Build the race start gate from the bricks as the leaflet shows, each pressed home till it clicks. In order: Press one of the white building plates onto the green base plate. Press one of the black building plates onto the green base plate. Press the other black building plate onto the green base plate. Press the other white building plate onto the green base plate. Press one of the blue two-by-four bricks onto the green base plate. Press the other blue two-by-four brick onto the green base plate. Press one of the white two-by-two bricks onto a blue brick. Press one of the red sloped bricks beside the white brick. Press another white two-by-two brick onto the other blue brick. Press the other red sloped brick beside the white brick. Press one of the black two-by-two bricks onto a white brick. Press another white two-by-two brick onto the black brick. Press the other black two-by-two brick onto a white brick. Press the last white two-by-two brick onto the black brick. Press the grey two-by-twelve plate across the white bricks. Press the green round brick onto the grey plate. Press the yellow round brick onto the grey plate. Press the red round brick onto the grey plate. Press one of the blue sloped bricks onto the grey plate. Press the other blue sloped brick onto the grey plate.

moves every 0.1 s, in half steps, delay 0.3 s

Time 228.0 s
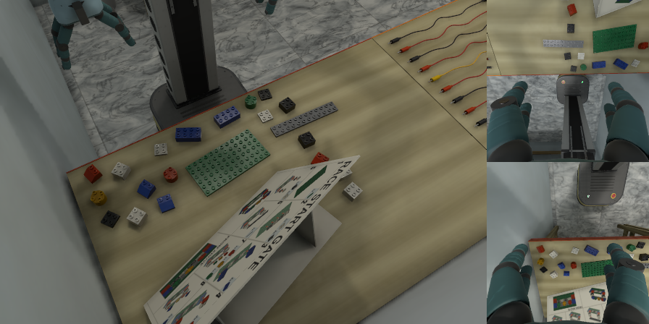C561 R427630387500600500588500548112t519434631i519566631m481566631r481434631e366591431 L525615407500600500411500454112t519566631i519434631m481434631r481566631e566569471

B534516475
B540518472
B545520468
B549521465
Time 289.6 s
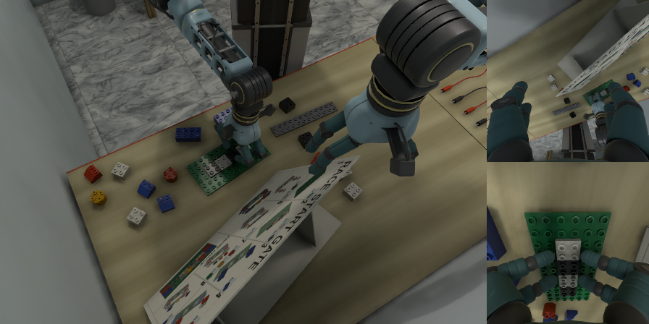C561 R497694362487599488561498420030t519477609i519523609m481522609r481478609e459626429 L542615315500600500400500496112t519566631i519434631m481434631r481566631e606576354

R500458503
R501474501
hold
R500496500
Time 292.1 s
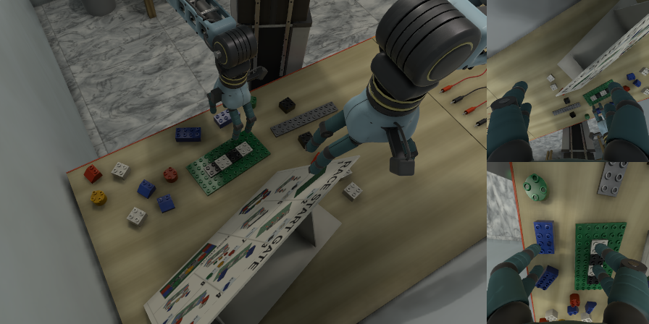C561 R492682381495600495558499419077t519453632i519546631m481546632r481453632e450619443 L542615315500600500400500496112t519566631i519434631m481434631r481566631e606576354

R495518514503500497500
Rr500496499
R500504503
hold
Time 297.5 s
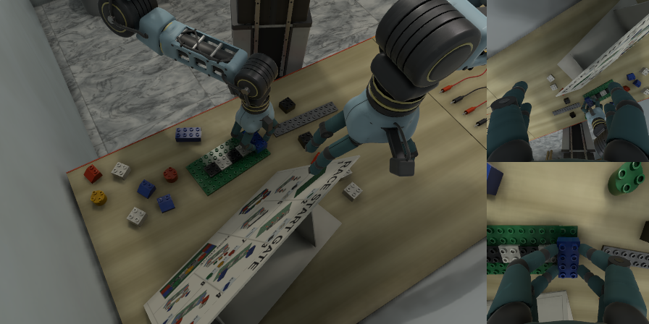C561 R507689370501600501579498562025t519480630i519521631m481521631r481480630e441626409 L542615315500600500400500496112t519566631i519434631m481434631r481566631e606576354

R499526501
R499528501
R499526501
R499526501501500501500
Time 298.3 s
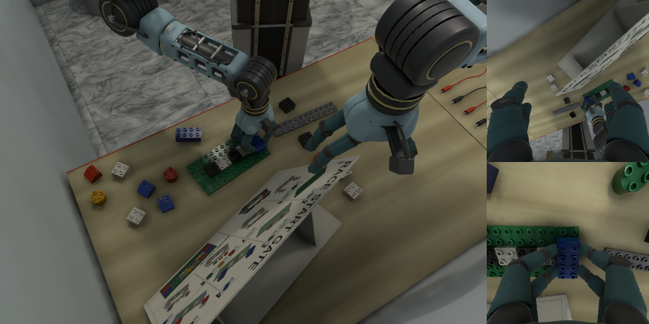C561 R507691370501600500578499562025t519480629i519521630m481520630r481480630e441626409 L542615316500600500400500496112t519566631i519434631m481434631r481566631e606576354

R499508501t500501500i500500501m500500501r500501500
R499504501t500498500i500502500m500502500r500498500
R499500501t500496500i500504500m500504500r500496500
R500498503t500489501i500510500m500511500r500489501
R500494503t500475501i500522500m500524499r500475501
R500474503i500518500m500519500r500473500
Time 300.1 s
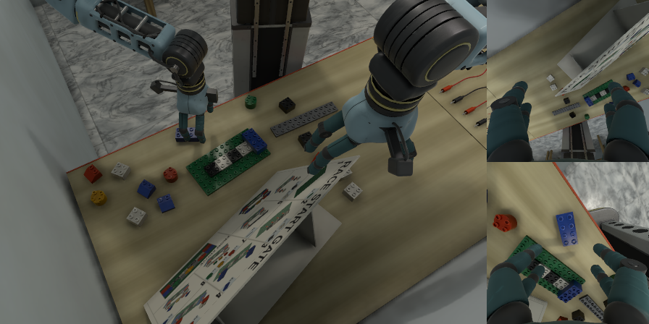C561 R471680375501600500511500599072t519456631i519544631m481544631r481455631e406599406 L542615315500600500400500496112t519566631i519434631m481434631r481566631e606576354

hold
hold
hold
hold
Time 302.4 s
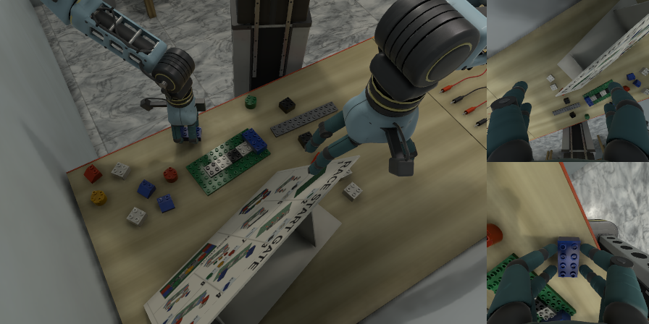C561 R465692376500600500497500600029t519479631i519524631m481524631r481477631e406599407 L542615315500600500400500496112t519566631i519434631m481434631r481566631e606576354

R503484497500504500500t500524488i500463481m500465481r500535482
R506470487500512500500t500527486i500460477m500461478r500539478
R513466464500534500500
R522470436501558499500m500462478r500537479
R530478415500578497500t500525488e538548488
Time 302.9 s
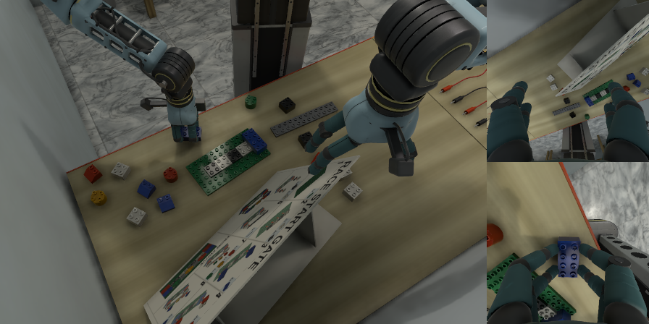C561 R465691376500600500498500600025t519481631i519522631m481521631r481479631e406599407 L542615315500600500400500496112t519566631i519434631m481434631r481566631e606576354

R532484403499586499500i500460477e550560486
R531490410500582500500
R529496419500574500500
R524504433500562500500
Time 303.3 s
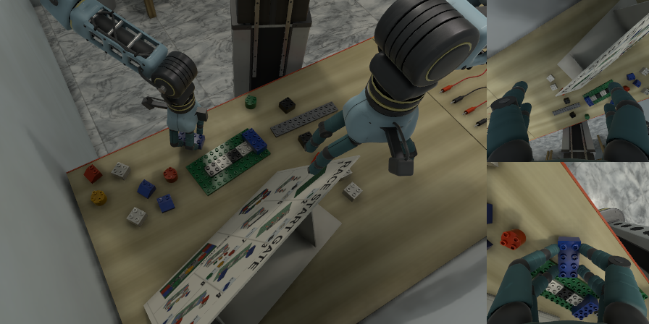C561 R468686366500600500528499596025t519481630i519522631m481521631r481480631e408603405 L542615315500600500400500496112t519566631i519434631m481434631r481566631e606576354

R519510448500550500500
R511516467500532500500
R506518484
R504514496
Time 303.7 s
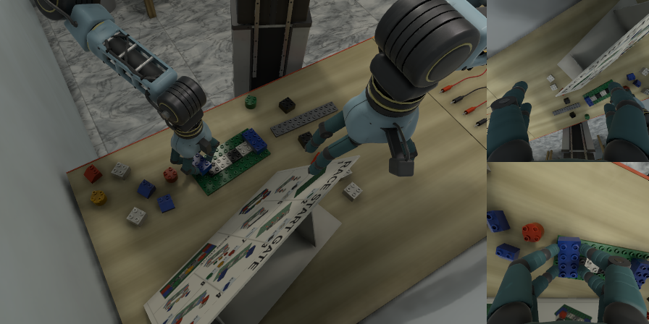C561 R473685351501600501569499572025t519481630i519522631m481521631r481480631e418612401 L542615315500600500400500496112t519566631i519434631m481434631r481566631e606576354

hold
hold
R500500503
hold
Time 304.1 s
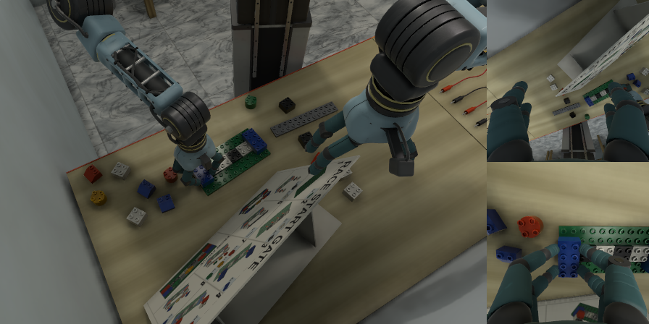C561 R475688346501600501579499562025t519481630i519522631m481521631r481480631e423616399 L542615315500600500400500496112t519566631i519434631m481434631r481566631e606576354

hold
R500498503500502500500
hold
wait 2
R500500500499498501500
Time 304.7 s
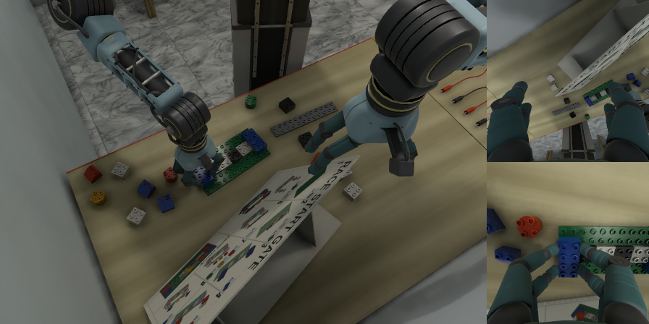C561 R475689346501600501579499562025t519481630i519522631m481521631r481480631e423616400 L542615315500600500400500496112t519566631i519434631m481434631r481566631e606576354

R500500500499496501500
R500500500
hold
hold
hold
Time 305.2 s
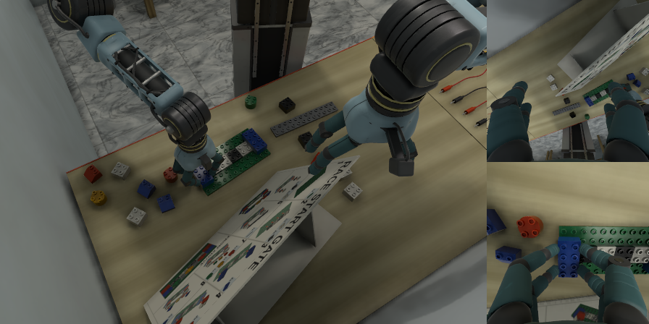C561 R474689346501600500578499562025t519481630i519522631m481521631r481480631e423616399 L542615315500600500400500496112t519566631i519434631m481434631r481566631e606576354

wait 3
R501504501
R501512501500498500500
R501518501
R501522501
R500526503
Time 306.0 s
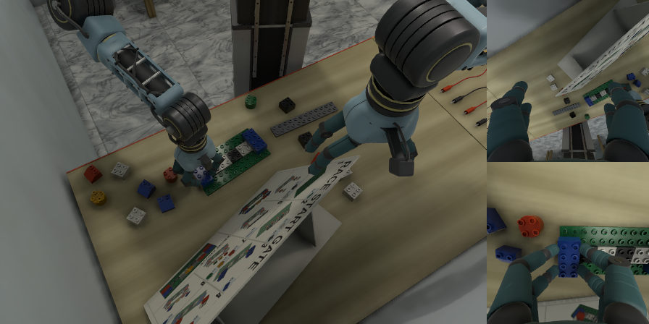C561 R474689346500600500578499563025t519481630i519522631m481521631r481480631e423616399 L542615315500600500400500496112t519566631i519434631m481434631r481566631e606576354

R501530501
hold
R500526503500500500500
hold
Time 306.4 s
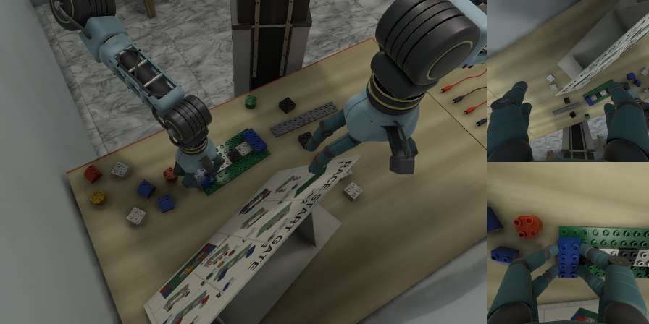C561 R475691346500600500578500563025t519481630i519522631m481521631r481480631e423616399 L542615316500600500400500496112t519566631i519434631m481434631r481566631e606576354

hold
hold
R499516501t500514495i500479492m500479492r500521492
R499508501t500500501i500500501m500499500r500499500
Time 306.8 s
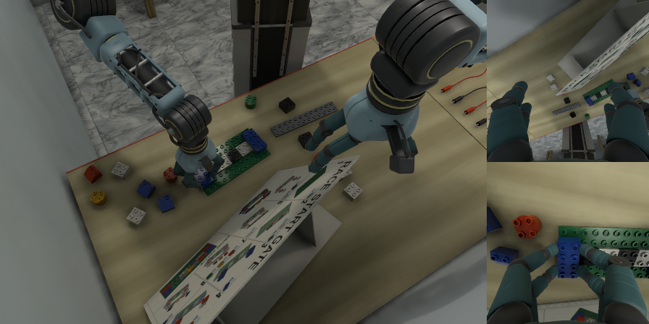C561 R475691346501600499578500563024t519481630i519522631m481520630r481479630e423616399 L542615316500600500400500496112t519566631i519434631m481434631r481566631e606576354

R499504501t500498500i500502500m500502500r500498500
R500500503t500496500i500504500m500504500r500496500
R500498503t500489500i500510500m500510500r500490500
R500492503t500476500i500523500m500524500r500478500
R500474503t500480500m500526499r500481500
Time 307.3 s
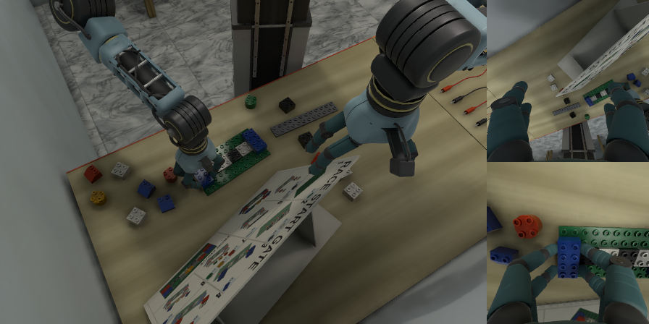C561 R475691346501600500578499563029t519479631i519524631m481523631r481477631e423616399 L542615315500600500400500496112t519566631i519434631m481434631r481566631e606576354

R497452503t500488500i500512500m500515500
R482426503499494499500i500503500m500504500r500495500
R458412503498486496500m500498500e445454508
R417420507498474493500e419422519
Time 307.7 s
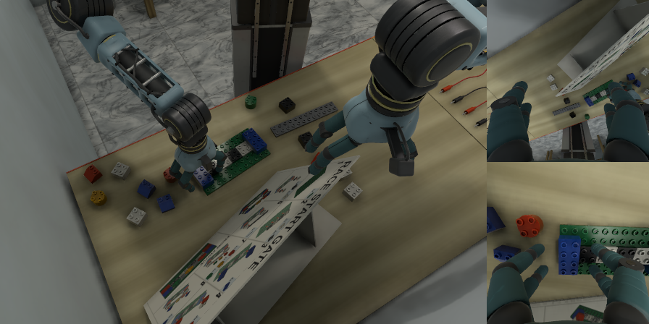C561 R475688346501600500578499563070t519457631i519544631m481544631r481459631e423616399 L542615315500600500400500496112t519566631i519434631m481434631r481566631e606576354

R380440509495462490500
R356468509492454491500
R352492508492452491500
R363516507491454492500
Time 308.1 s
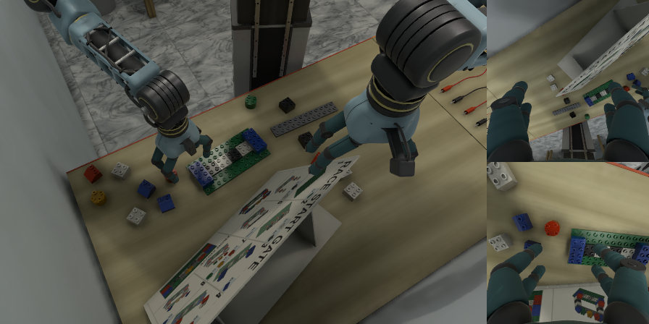C561 R465674346504600499571498571073t519456631i519544631m481545631r481456631e413608401 L542615315500600500400500496112t519566631i519434631m481434631r481566631e606576354

R381536504491462492500
R417552504494472495500
R449562503496484499500
R479556506497492500500
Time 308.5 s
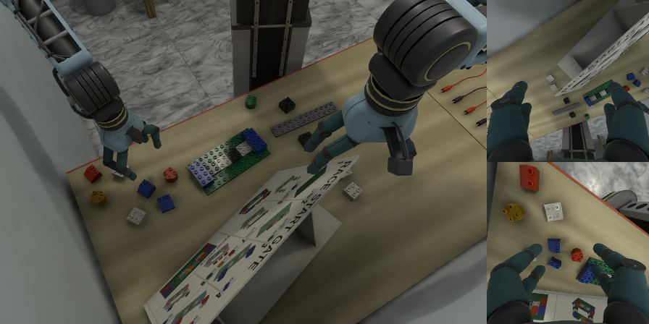C561 R439674348511599496548498588072t519456631i519544631m481545631r481456631e397582404 L542615315500600500400500496112t519566631i519434631m481434631r481566631e606576354

R493542505
R500524503
hold
hold
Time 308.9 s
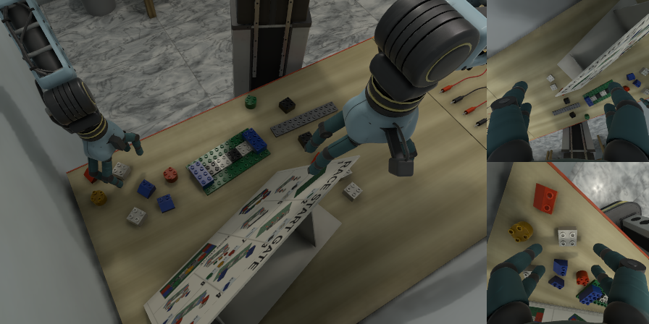C561 R430684348513599495538500592072t519456631i519544631m481545631r481456631e397581405 L542615315500600500400500496112t519566631i519434631m481434631r481566631e606576354

hold
hold
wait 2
R503516503t500512500i500489500m500487500r500512500
R503532503
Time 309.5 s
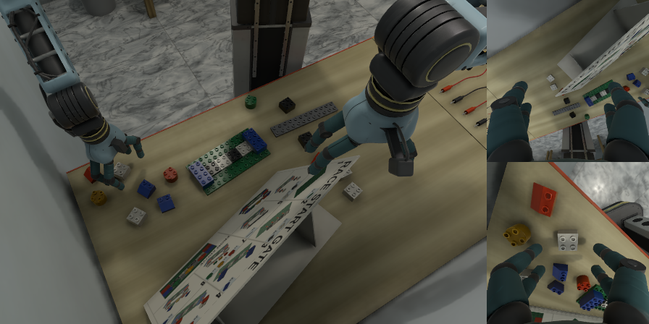C561 R430686348513599494538500592072t519456631i519544631m481545631r481456631e398584406 L542615315500600500400500496112t519566631i519434631m481434631r481566631e606576354

R501534501t500512500i500489500m500488500r500512500
R500522503t500512500i500488500m500488500r500512500
R500510503t500512500i500488500m500488500r500512500
Rt500512500i500487500m500488500r500512500
R501500501t500502500i500493499m500494500r500506500
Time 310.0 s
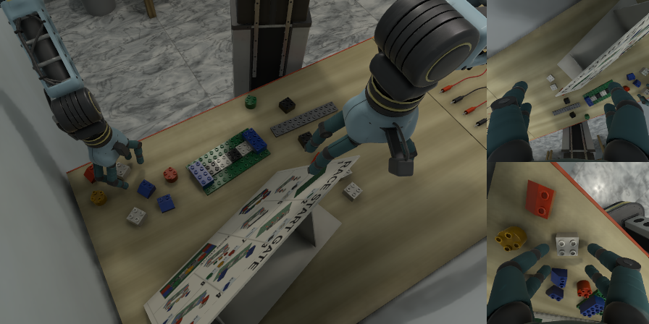C561 R430691348513599495538500592051t519467631i519535631m481533631r481466631e400589406 L542615315500600500400500496112t519566631i519434631m481434631r481566631e606576354

Rt500507498i500488496m500489497r500511497
Rt500517493i500474489m500477490r500524489
R501496501t500526488i500463480m500466481r500535480
R510478501500504500500t500526487i500462479
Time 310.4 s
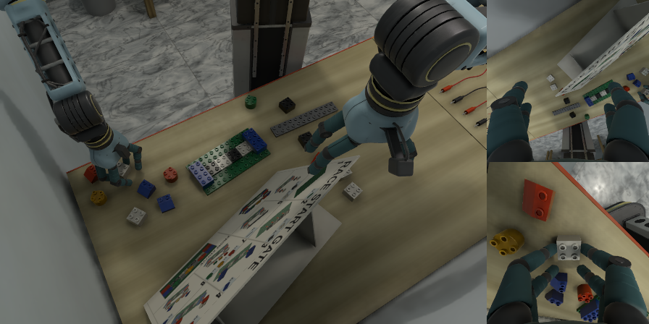C561 R430692348513599495538500592029t519479631i519524632m481521631r481479631e400590406 L542615315500600500400500496112t519566631i519434631m481434631r481566631e606576354

R525460498500508500500t499527487i500460478m500479487r500521487
R563450492500520500500i500460477
R604450485500532500500
R638456480500542500500t500526488e541578502
